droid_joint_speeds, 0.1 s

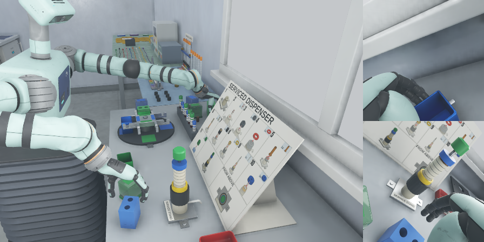R joints 99 138 -109 131 -122 48 -151, 341 -500 90, 0 1 -100, 96 -29 0, 67, tips 13 0 105, 18 79 105, 3 79 105. L joints 92 11 -62 33 63 -68 101, 740 -7 53, 16 -30 -94, -89 -45 0, 43, tips 13 -9 105, 18 -65 105, 3 -65 105. Torso joints 202. Base. Camera 384 -1005 544, 17 88 -45, 98 -19 -1

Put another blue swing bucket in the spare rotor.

[0.00, 0.00, 0.00, 0.00, 0.00, 0.00, 0.00, 0.17, 0.000, 0.000, 0.000, 0.000, 0.000, 0.000, 0.000, 0.000, 0.000, 0.03, -0.01, 0.01, -0.02, 0.01, -0.02, -0.01, 0.64, 0.000, 0.000, 0.000, -0.005, 0.009, -0.003, 0.000, 0.036, -0.003, 0.000, 0.000, 0.000, 0.00]
